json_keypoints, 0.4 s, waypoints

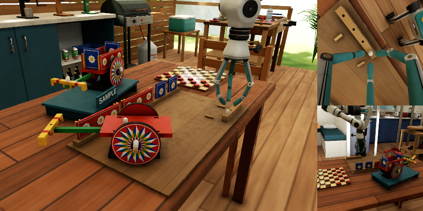R 494 -156 80, 0 0 -100, -49 87 0, 28, tips 0 -21 199, 18 10 199, -17 10 199. Base. Camera 186 616 410, 57 -72 -41, -78 -63 2
{"arm": {"points": [494.3, -155.9, 200.1, 505.9, -176.4, 80.0, 482.4, -134.7, 80.1], "thumb": [0.0, -20.6, 199.2], "index": [17.6, 10.2, 198.9], "middle": [-17.2, 10.4, 199.1]}, "base": [0.0, 0.0, 0.000]}

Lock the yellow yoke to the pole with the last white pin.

{"arm": {"points": [494.2, -151.6, 165.5, 505.8, -172.2, 45.5, 482.3, -130.4, 45.6], "thumb": [0.0, -20.6, 199.1], "index": [17.7, 10.2, 198.9], "middle": [-17.2, 10.5, 199.0]}, "base": [-0.2, 0.2, 0.000]}
